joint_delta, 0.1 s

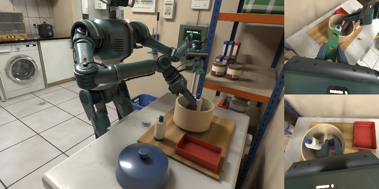R joints 68 39 -71 100 -137 62 44, 605 -122 1006, 68 23 -69, 32 -95 0, 17. L joints 55 38 -38 106 -108 77 -6, 536 108 1082, 41 -58 -70, -82 -58 0, 31. Torso joints 431. Base. Camera 788 -804 1325, -50 76 -41, 82 57 6

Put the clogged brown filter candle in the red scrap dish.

R504500502501504505499483 L500500500500500500500469 B500500500
